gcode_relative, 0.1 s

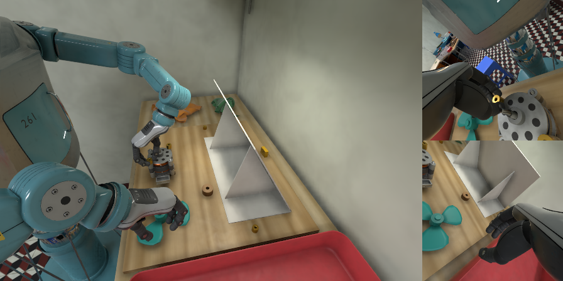R 429 -308 166, 0 0 -100, 92 39 0, 32, tips 15 23 124, 24 70 125, 6 70 126. L 389 -32 112, 0 0 -100, 90 43 0, 11, tips 17 -32 124, 24 -59 126, 6 -57 125. Base. Camera 482 -544 547, 16 79 -60, 98 -20 1

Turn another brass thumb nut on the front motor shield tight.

T2 G91 G1 X-0.3 Y-1.0 Z-0.4 A-0.1 B0.2 C4.8 S13.5
T2 M100 (index) -0.5 -1.6 0.5
